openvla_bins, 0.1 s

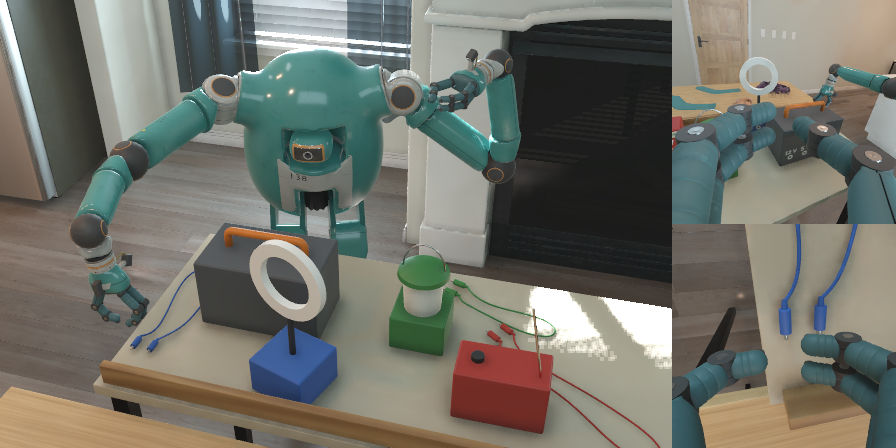R -458 214 1736, 19 85 48, 93 0 -37, 24, tips 0 -21 129, 12 20 130, -12 20 130. L 238 -285 1841, -69 47 -55, -72 -41 56, 13, tips 0 16 145, 12 -14 146, -12 -14 146. Base. Camera 2019, -3 -83 -56

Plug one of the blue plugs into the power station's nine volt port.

131 134 134 128 128 130 48 128 128 128 128 128 128 128 128 128 128 128 128 128 128 128 27 128 128 128 128 128 128 128 128 128 128 128 128
